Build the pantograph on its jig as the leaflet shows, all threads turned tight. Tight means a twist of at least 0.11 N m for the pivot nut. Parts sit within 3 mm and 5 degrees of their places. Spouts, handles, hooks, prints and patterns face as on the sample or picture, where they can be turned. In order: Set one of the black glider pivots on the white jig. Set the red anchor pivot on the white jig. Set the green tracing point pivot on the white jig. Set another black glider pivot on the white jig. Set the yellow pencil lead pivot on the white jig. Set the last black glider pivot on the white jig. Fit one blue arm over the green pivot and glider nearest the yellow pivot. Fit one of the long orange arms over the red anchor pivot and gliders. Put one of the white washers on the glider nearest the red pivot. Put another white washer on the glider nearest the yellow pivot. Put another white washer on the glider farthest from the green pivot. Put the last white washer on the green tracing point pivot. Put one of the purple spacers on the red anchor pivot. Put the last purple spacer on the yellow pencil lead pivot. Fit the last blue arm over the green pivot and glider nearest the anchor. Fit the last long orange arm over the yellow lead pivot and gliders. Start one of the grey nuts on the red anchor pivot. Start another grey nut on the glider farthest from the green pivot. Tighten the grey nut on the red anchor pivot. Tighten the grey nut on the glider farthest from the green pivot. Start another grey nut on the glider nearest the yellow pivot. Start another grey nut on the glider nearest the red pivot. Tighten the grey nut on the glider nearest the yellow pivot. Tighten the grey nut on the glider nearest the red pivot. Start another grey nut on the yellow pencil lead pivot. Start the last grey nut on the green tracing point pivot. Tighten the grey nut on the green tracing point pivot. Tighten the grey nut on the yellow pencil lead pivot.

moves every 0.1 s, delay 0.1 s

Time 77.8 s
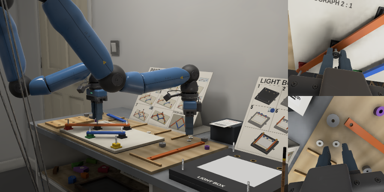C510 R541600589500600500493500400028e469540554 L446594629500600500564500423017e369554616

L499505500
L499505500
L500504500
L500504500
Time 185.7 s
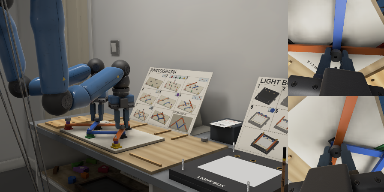C510 R474595595500600500405500469024e426555534 L445595629500600500402500521024e369554616

hold
R500500500500501500513 L500501500500501499513
hold
hold
hold
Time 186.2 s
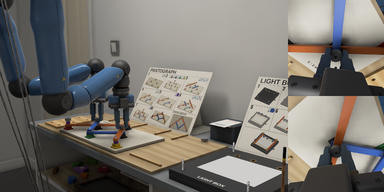C510 R474595594500600500405500470031e426555534 L445595629500600500402500522027e369554616

R500500500500501500500 L500500500
hold
R499498500 L500498500500500500500
R499492500 L500492500
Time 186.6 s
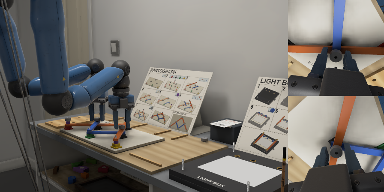C510 R474595594500600500404500471037e426555534 L445595629500600500403500522037e369554616

R502486500500499500500 L500485502500499500500
R510485500501492500500 L499484510500493500500
R520489499501483499500 L498489521500484500500
R534496499500472500500 L496497536500473500500
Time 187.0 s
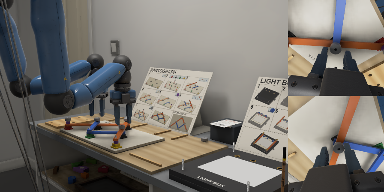C510 R477589594500600501407501463037e427555535 L445589632500600500401500515037e370554616

R545503498499462501500 L495503548500465500500
R551507498499458500500 L495507554500461500500
R552508497499456499500 L494508556500459501500
R552507497500456499500 L494507555500459501500
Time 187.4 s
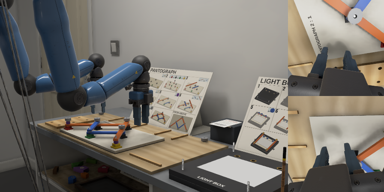C510 R497591593500600500442500419037e436554542 L444591653500600499407500462037e373553621

R552507497500456499500 L494507555501459500500
R552507497500455499500 L493507555501460500500
R552507497500455500500 L494507555501460500500
R552507498500456500500 L494507555501459500500
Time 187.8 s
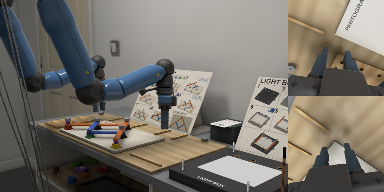C510 R520594590500600500505500400037e451550548 L442594678500600499447499415037e378551630

R552507498500456499500 L494508555501459500500
R551507498500457499500 L494507554500460500500
R549506497500459499500 L494506553500461500500
R541505498500465499500 L495505546501466500500
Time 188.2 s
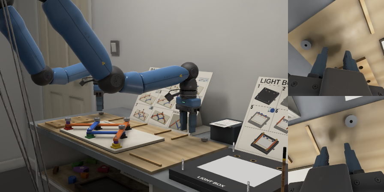C510 R542598588499600500565500424037e468541553 L440598702500600499506499400037e384545643

R532504499500472499500 L496505537501472500500
R522503499500480499500 L497503525501481500500
R513501499500488499500 L498501515501489500500
L499500506501495500500
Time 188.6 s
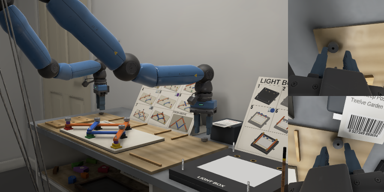C510 R555600587500600500588500453037e481530556 L439600716500600500542500409037e388538654

R501499500500499500500
L499499499500500500500
L500500500
hold
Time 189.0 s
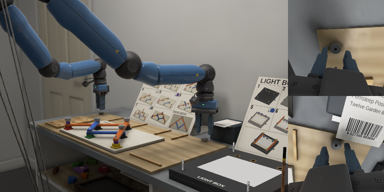C510 R556599587500600500590500456037e483529556 L439600717500600500545500410037e388537655

hold
R500504500 L500503500
R500508500 L501507501
R500511500 L501511501
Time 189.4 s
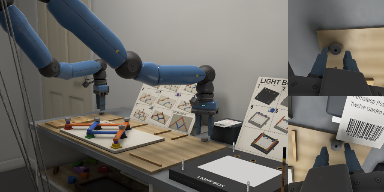C510 R556601587500600500590500455037e483529556 L439601717500600500544500410037e389537656

R500514500 L500513500
R500512500 L500511500
R500507500 L500507500
R500503500 L500503500
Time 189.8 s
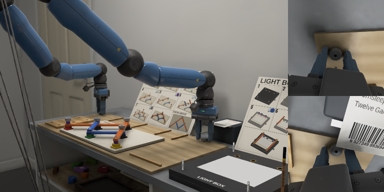C510 R556606587500600499590500455037e485527557 L440606718500600500544500410037e389537656

R500501500 L499501500
L500500500
L500500500
hold
R500500500501500500463 L500500500500500500463
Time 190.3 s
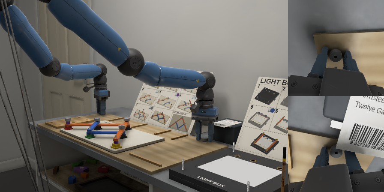C510 R556607587500600500589500455037e485527557 L440607718500600500544500410037e389536656

hold
R499500499
hold
hold
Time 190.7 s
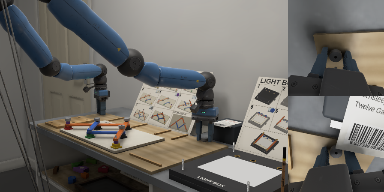C510 R556607587500600500589500455029e485527557 L440607718500600500544500410037e389536657

hold
hold
hold
R497494499500497500500 L500493497500498500500
R492488497500493500500 L500487491500495500500
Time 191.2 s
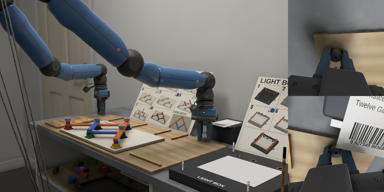C510 R556607587500600500589500455026e485527557 L440607718500600500544500410026e389536657

R479487493500483500500 L501486475500488500500
R466489488500472500500 L501488460500480500500
R455491484500465500500 L502489451500474500500
R450491483500461500500 L502490447499472500500
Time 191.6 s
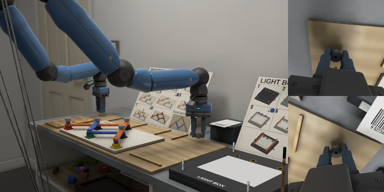C510 R547602585500600500598500479026e474537553 L440601708500600501560500420026e386542648

R449492483499459500500 L503491446499471500500
R450493483499459500500 L503491446499471500500
R450493484500459501500 L503491446499471500500
R449493484500458501500 L503491446500471500500
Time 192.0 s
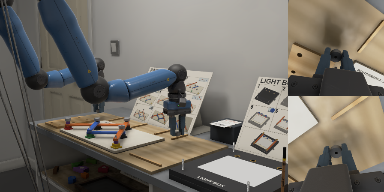C510 R526598578501600500593499538026e453550545 L440597685500600500588500452026e379549634

R449493483499458501500 L503491446500471500500
R449492482499459500500 L503491446499471500500
R449492483500459500500 L503491446499471500500
R450493484500459501500 L503491446499471500500
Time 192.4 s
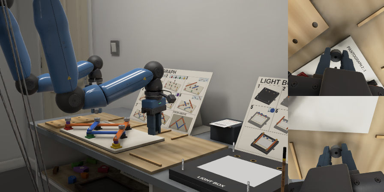C510 R503594572501600500553500585026e434555536 L440593661500600501600500495026e372553623

R451493484500460501500 L504491446499471500500
R454493484500462501500 L504491447499471499500
R460495486500467501500 L504491447500471497500
R468497489500473500500 L503491446499471496500
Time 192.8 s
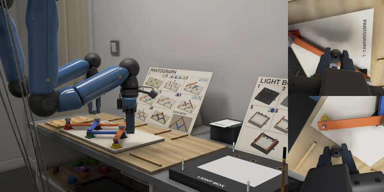C510 R482591565500600500495500600026e415555526 L441589638500600500593499538026e367554617

R478500493500482500500 L503491446498471496500
R488503496500490500500 L504492447498471496500
R495503499 L504494448497472497500
R499501500500499501500 L504496452496474499500
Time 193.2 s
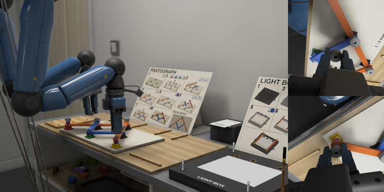C510 R471591562501600500466500594026e406553520 L441585614506600501567495574026e363555613

L503506463497480503500
L502517475499487506500
L502518487500493505500
L501514496500498503500
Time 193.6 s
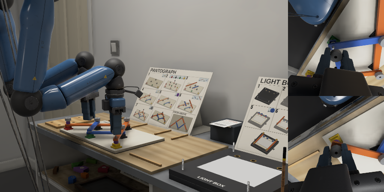C510 R471591562500600500465499594026e406553520 L442587598503600500542499591026e366555611

L500508500
L500502501500500500500
L499500500
hold
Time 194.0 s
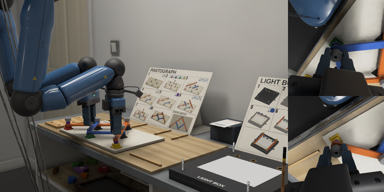C510 R471591562500600500465499594026e406553520 L442591597500600500540500592026e366554611

L500500500
hold
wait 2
R500501500 L500501500
R500503500 L500502500
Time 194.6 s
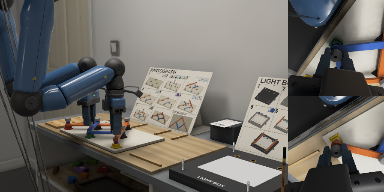C510 R471591562500600500465499594026e406553520 L442591597500600500540500592026e366554611

R500504500 L500504500
R500504500 L500505500
R499504500 L500505500
R500505500 L500504500
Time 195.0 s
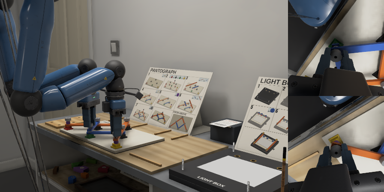C510 R471593562500600500465499594026e406553520 L442593597500600500540500592026e366555611

R500504500 L500503500
hold
hold
R500501500500525500500 L500501500500525500500
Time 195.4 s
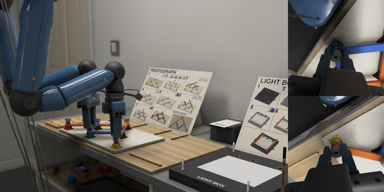C510 R471594562500600500465500594026e406553519 L442594597500600500540500592026e366555611

R500501500500550500500 L500501500500550500500
R500501500500559500500 L500501500500558500500
R500501500500560500500 L500501500500559500500
R500501500500560500500 L500501500500560501500
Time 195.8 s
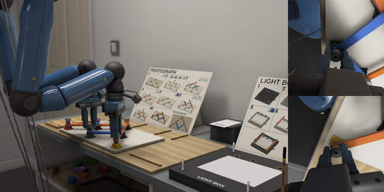C510 R471594562500600500533500594026e406553519 L442594597501600500589499545026e366555611

R500501500500560500500 L500501500500560501500
R500501500500560500500 L500501500500560500500
R500501500500560500500 L500501500500560500500
R500501500500560500500 L500501500500560500500
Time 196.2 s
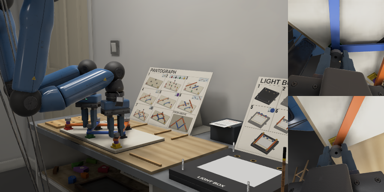C510 R471594562500600500595500533026e406553519 L442594597500600500591500458026e366555611

R500501500500559500500 L500501500500560500500
R500501500500560500500 L500501500500560500500
R500501500500560500500 L500501500500560501500
R500501500500560500500 L500501500500560501500
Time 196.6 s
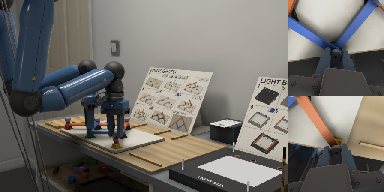C510 R471594562501600500585499447026e406553519 L442594597500600500524500403026e366555611

R500501500501560500500 L500501500500560500500
R500501500501560500500 L500501500500560500500
R500501500500560501500 L500501500500560500500
R500501500500560501500 L500501500500560500500
